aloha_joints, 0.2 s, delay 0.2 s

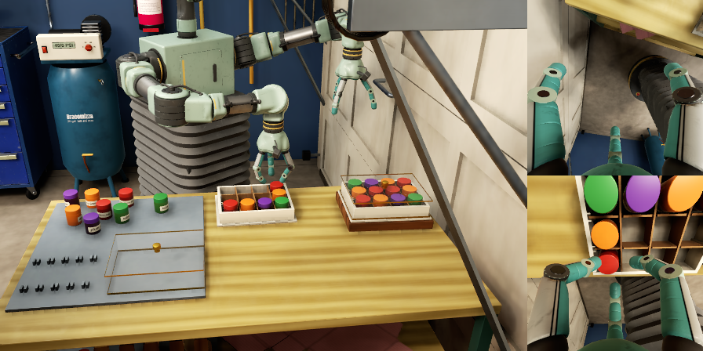R joints 90 15 -92 90 -125 107 15, 505 -20 80, 0 0 -100, -90 -44 0, 47, tips 0 -31 146, 28 16 147, -27 15 147. L joints 115 51 -101 97 -114 119 -72, 490 308 234, 0 0 -100, 22 -98 0, 142, tips 0 82 147, 71 -41 147, -71 -41 147. Torso joints 287. Base. Camera 1550 -906 769, -69 56 -45, 63 78 0
[2.003, 0.892, -1.756, 1.696, -1.993, 2.083, -1.265, 1.00, 0.000, 0.082, 0.147, 0.071, -0.041, 0.147, -0.071, -0.041, 0.147, 1.562, 0.266, -1.598, 1.579, -2.177, 1.865, 0.261, 0.33, 0.000, -0.031, 0.146, 0.028, 0.016, 0.147, -0.027, 0.015, 0.147, 0.287, 0.000, 0.000, 0.000]

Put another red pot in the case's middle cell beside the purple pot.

[2.003, 0.893, -1.756, 1.696, -1.993, 2.083, -1.266, 1.00, 0.000, 0.082, 0.147, 0.071, -0.041, 0.147, -0.071, -0.041, 0.147, 1.604, 0.550, -1.611, 1.906, -2.150, 1.863, 0.185, 0.35, 0.000, -0.032, 0.146, 0.028, 0.016, 0.147, -0.028, 0.016, 0.147, 0.287, 0.000, 0.000, 0.000]
